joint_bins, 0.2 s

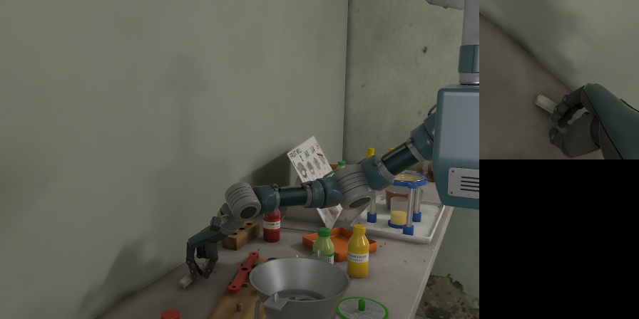R joints 51 7 -65 72 17 -71 57, 630 83 24, 0 0 -100, 100 5 0, 7, tips 16 38 123, 23 60 125, 6 60 124, -10 40 65, -21 39 59. Torso joints 733. Base. Camera 25 1013 540, 46 -86 -20, -88 -47 -1

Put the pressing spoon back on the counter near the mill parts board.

129 125 128 120 129 133 126 34 128 124 129 129 129 129 128 129 129 128 128 128 128 128 129 128 128 128 128
